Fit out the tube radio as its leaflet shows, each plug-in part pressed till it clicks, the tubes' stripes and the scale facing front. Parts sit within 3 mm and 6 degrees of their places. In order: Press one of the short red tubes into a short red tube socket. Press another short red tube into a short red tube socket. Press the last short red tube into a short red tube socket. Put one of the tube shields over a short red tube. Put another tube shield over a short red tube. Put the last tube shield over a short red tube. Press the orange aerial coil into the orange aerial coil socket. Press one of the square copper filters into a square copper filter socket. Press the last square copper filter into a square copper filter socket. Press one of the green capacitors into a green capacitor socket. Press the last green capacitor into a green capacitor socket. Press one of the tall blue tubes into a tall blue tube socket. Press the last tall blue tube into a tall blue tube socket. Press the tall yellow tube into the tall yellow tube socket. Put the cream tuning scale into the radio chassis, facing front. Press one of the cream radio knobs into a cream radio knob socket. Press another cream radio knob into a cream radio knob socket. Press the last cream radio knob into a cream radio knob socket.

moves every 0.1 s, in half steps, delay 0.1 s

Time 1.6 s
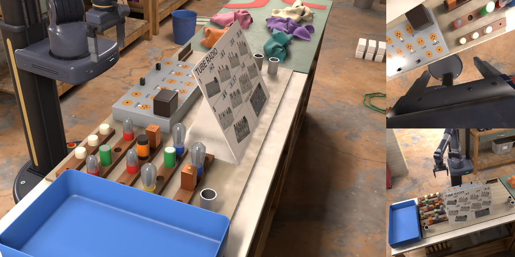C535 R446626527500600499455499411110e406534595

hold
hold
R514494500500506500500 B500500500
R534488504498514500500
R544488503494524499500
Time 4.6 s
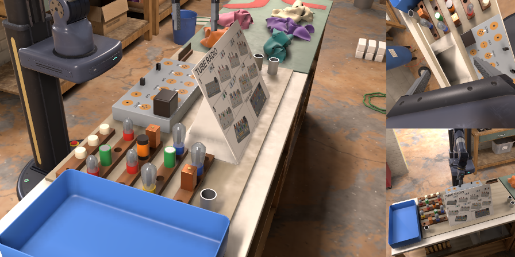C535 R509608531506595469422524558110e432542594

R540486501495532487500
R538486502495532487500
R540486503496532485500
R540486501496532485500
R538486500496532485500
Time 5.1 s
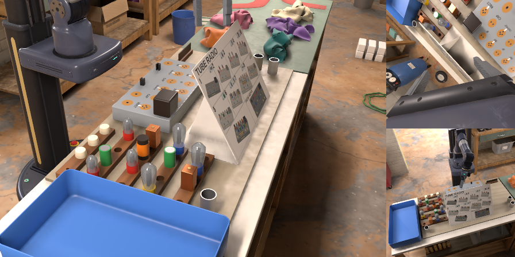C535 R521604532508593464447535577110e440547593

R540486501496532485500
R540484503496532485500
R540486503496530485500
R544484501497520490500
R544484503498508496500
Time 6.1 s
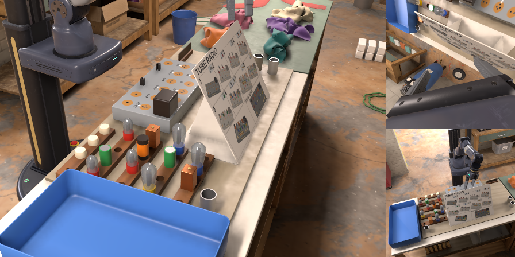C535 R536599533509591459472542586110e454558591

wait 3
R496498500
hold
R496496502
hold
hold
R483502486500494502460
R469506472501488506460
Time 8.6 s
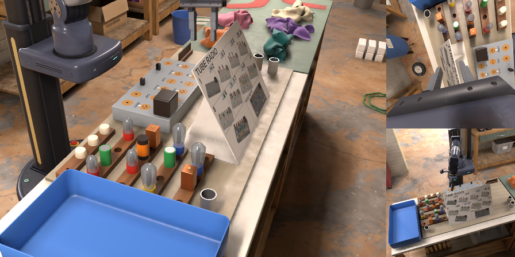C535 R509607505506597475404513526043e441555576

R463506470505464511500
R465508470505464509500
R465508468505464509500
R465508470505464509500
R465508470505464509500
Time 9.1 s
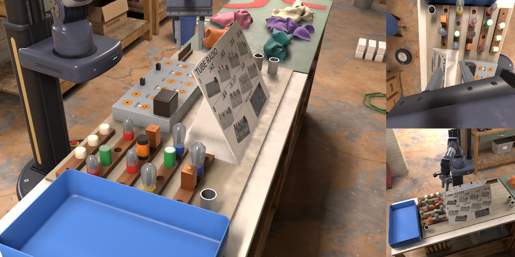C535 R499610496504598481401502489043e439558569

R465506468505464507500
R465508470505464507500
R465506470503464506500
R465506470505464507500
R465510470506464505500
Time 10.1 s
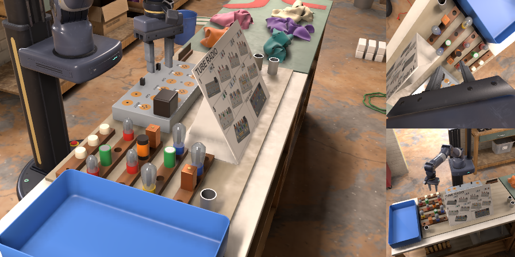C535 R481617478502600494432497427043e435572552

R465530470506464503500
R467534470506462503500
R467544470506464503500
R465554470504466500500
R465572470502478500500
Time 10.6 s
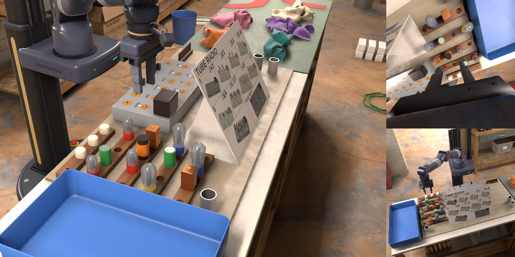C535 R473627470501600499458499409043e433584544

R469590470
R476602477500498500500
R483602486
R491584493
R496562498
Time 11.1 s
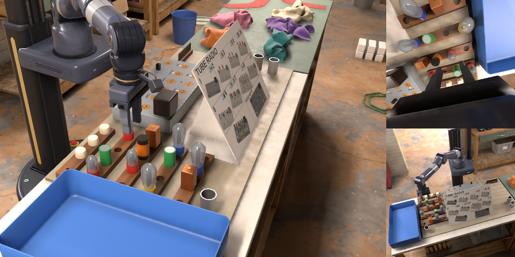C535 R466654463501600500465500406043e431589540

R498540500
R498522502
R498510502
R500504502
hold
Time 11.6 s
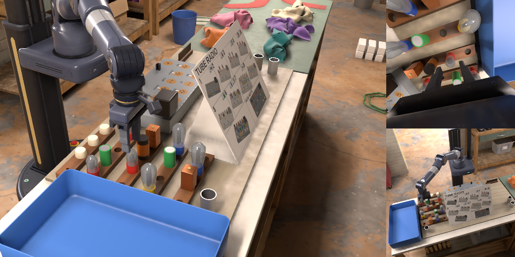C535 R466661463501600500464500407043e431590539

hold
hold
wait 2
R500498504
hold
R500496504
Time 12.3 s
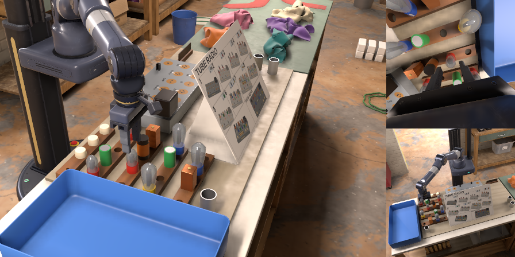C535 R466661463501600500464500407043e431590540

hold
hold
R498530502
R498560502
R496574504
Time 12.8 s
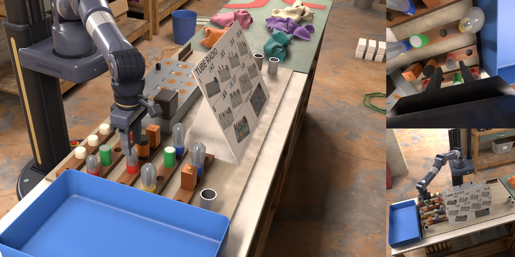C535 R466670463501600500464500407043e431592539

R496568504
R498548502
R498526502
R500508502
hold
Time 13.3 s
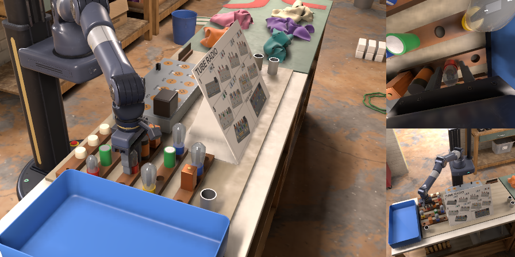C535 R466679463501600500464500407043e432596538

R500498502
R498498502500500500460
R498498502500500500460
R498498502500500500461
hold
hold
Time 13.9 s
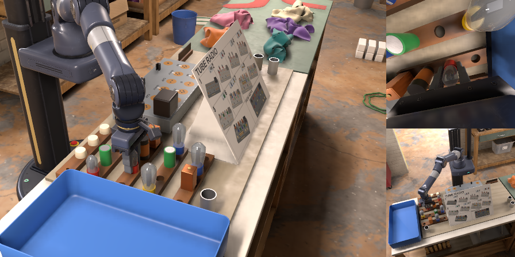C535 R466679464501600500464500407031e432596538

R500498502
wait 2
R500480502
R500460502
R499436506
R502420514
R509412529
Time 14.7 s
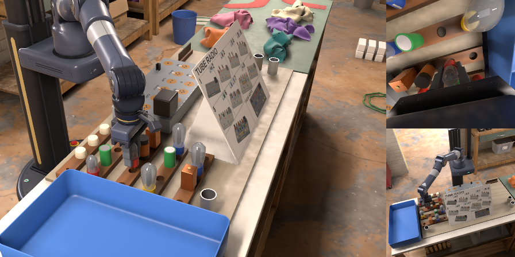C535 R466670464501600500464500407031e431589540

R513416546
R519428565
R523442577
R528458588
R530472592
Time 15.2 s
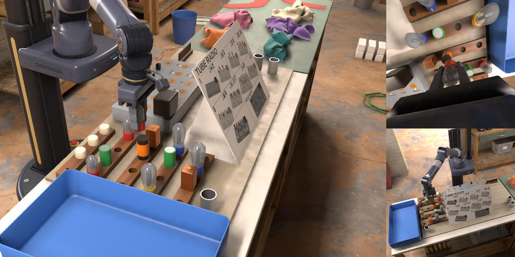C535 R472651480501600499464500407031e431567554

R530486594
R530492594
R531496594
R531498594
R531498596
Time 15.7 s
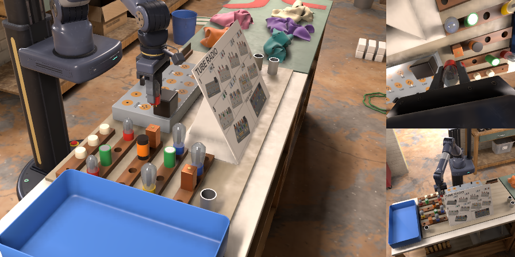C535 R481648508501600500464500407031e433554569

R530498594
R530498594
R530498594
R530500594500500500500
R530502592
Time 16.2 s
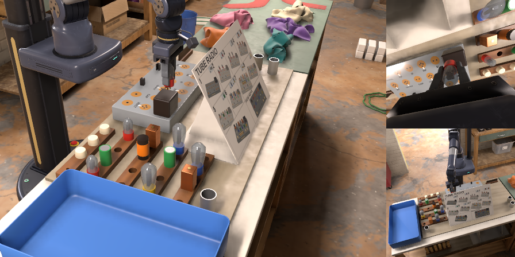C535 R489648531501600500464500407031e434547583

R532506592
R530510590
R524518573
R514522552
R507524527
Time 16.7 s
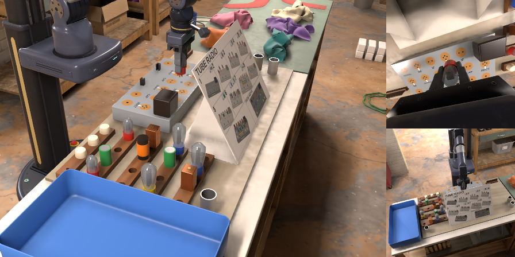C535 R497651554501600499464500407031e436545592

R501520508
R498512500
R498504500
hold
hold
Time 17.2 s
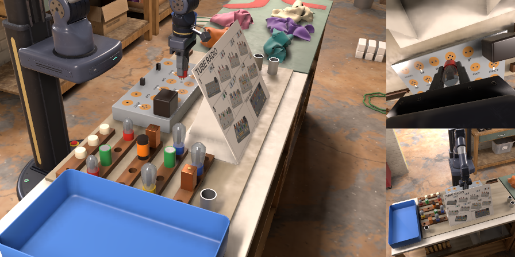C535 R498655556501600500464500407031e438546591

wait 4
R498500500
R498500498
hold
hold
hold
R498514500
R500530500
R500538500
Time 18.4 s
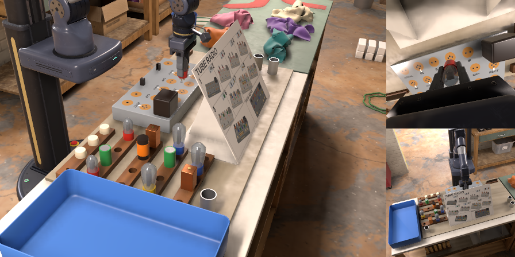C535 R498658556501600500464500407031e440547590

R498536500
R498530500
R498522500
R498520500
R498522500
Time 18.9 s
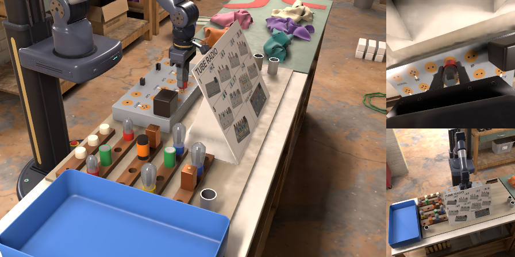C535 R498666556501600500464500407031e443550588

R498514500
hold
hold
hold
R496510500
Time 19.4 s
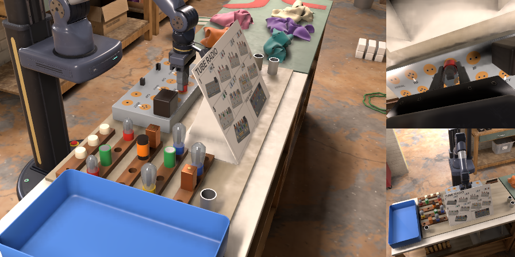C535 R498669556501600500464501407031e444551588

R496518500
R498524498
R498526498
R496520498
R496518498
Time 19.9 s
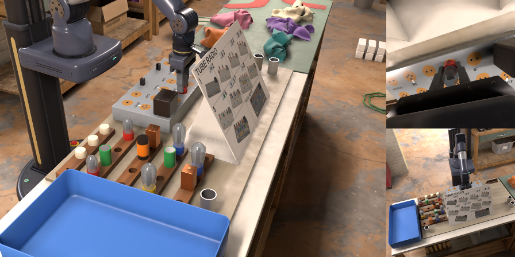C535 R498670556501600500464501407031e445552587

R496510498
R496500498
R496498500
hold
hold
R496498498500500502510
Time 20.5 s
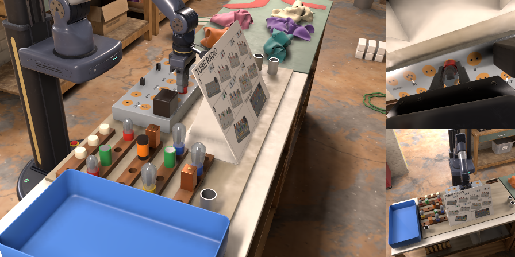C535 R498670556501600500464501407031e445552587

hold
R498498500
hold
hold
hold
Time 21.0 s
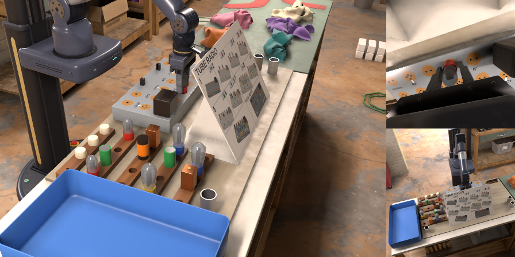C535 R498670556500600500464500407041e445552587

R498470500
R498438498
R495414493
R491404489500500500503
R483406476
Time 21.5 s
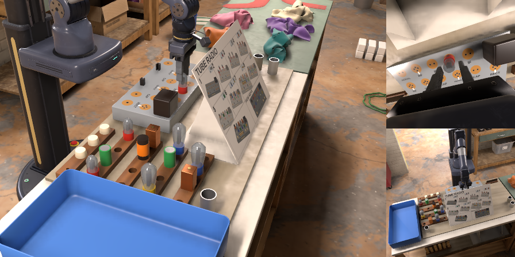C535 R497653555501600500464500407041e437545591

R475418459
R463454437
R455492420
R450512412
R448516409500500500500
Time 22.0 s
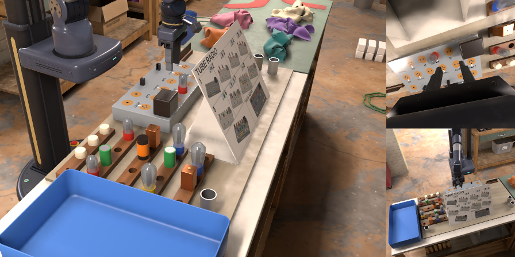C535 R487644537501600500464500407044e430544586

R450516412
R450516412
R449516414
R449516414
R450516412
